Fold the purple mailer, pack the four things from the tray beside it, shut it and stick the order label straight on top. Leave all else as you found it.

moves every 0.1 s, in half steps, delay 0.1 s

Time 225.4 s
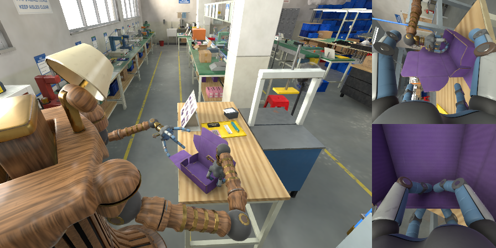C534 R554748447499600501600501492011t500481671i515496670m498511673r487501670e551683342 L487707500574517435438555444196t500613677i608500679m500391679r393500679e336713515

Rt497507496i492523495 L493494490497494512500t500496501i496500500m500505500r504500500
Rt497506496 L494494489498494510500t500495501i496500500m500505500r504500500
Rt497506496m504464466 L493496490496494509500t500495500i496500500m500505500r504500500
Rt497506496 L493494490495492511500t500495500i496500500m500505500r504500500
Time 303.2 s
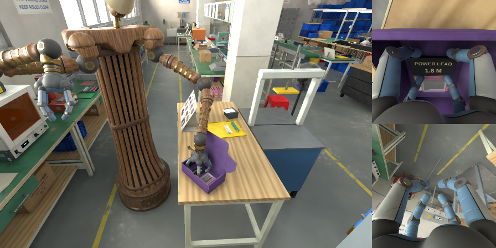C534 R365600412509587451598483487037t500472679i528499679m500528678r472500679e260565467 L524751478500600500507500600092t500556678i556500679m499444678r444500679e534618562

L501438503
L498436504t500498501i497500500m501502501r502500501e517458501
L501422503t500496501i495500500m501504501r504500501
L501408503t500496500i495500500m500504500r505500500
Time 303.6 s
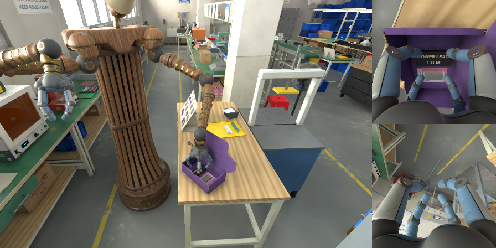C534 R365600412509587451598483487037t500472679i528499679m500528678r472500679e260565467 L523738478500600500507500600090t500555679i554500679m500445679r445500679e539608565

L501400503t500498500i499500500m500501500r501500500e520442509
L498402504t500495499i494500499m500506499r507500499e517438506
L493402506t500498500i498500500m500502500r503500500
L483406512t500497499i495500499m500505499r505500499
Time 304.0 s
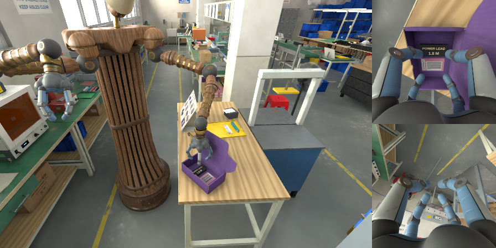C534 R365600412509587451598483487037t500472679i528499679m500528678r472500679e260565467 L523717478500600499507501600081t500550679i549500679m500450679r451500679e544594569

L457420522502498501500t500499500i501500500m500501500r499500500e511450514
L433440535502496501500e507456508
L416460545500492500500e506470507
L408476548500488500500t500501500e503484503
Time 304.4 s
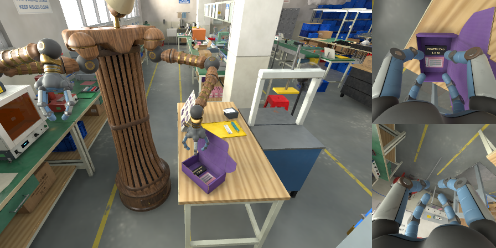C534 R365600412509587451598483487037t500472679i528499679m500528678r472500679e260565467 L513701483501600499505501600078t500549679i549500678m500451678r451500679e546584572

L402490550502486501500e498500495
L406496551501484503500e496510494
L417500565501482503500e500510504
L438502582502482501500e509506524
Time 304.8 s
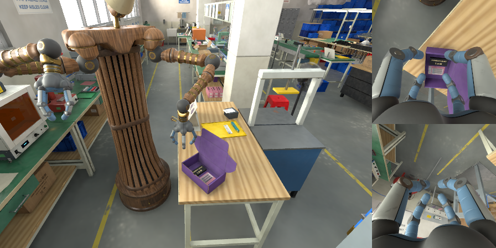C534 R365600412509587451598483487037t500472679i528499679m500528678r472500679e260565467 L492699494501600499493501600079t500549679i549500679m500451679r451500679e546584573

L469500596502482501500e518502552
L498498605501482503500e522496576
L519500608499482502500
L530502606500484500500
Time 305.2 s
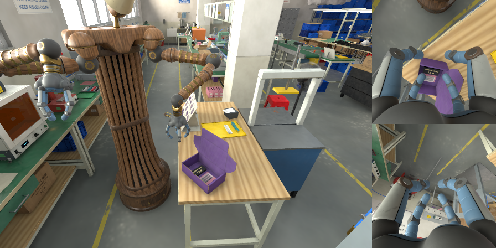C534 R365600412509587451598483487037t500472679i528499679m500528678r472500679e260565467 L487699515500600500479501598079t500550679i549500679m500451679r451500679e551583589

L542500601502484501500e514486603
L554500593502484501500e509478605
L567500584502484501500e502474605
L576498575502484501500e498470600
